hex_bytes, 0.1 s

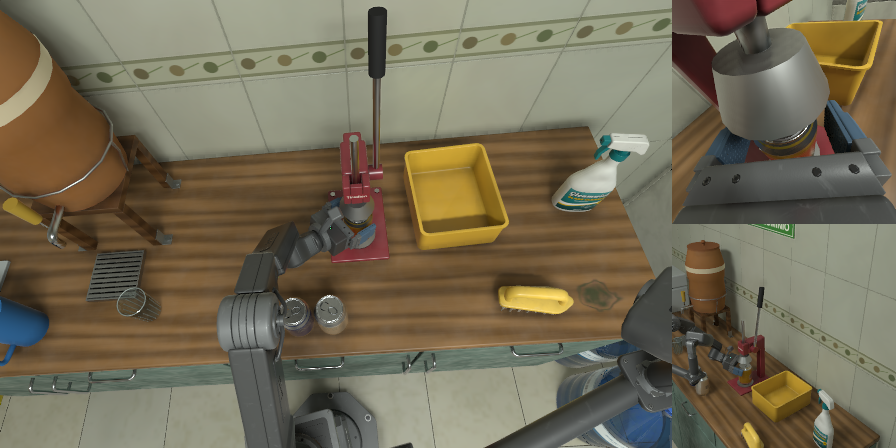R -10 815 426, 76 26 60, 62 0 -79, 91. Camera 1809, -6 89 45, 100 7 0

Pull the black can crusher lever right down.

7F280179B800800800089
